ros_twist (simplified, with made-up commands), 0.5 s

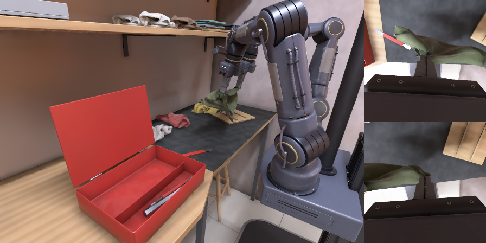R 381 -147 263, 21 -3 -98, -11 -99 0, 2. L 396 4 264, 21 -3 -98, -11 -99 0, 2. Base. Camera 57 845 471, 51 -77 -38, -83 -56 2

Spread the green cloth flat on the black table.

right_twist: {linear: {x: -0.004, y: -0.011, z: -0.114}, angular: {x: 0.00, y: 0.05, z: 0.00}}
right_gripper: {position: 0.001}
left_twist: {linear: {x: -0.004, y: -0.013, z: -0.116}, angular: {x: 0.00, y: 0.05, z: 0.00}}
left_gripper: {position: 0.002}
cmd_vel: {linear: {x: 0.000, y: 0.000}, angular: {z: 0.000}}
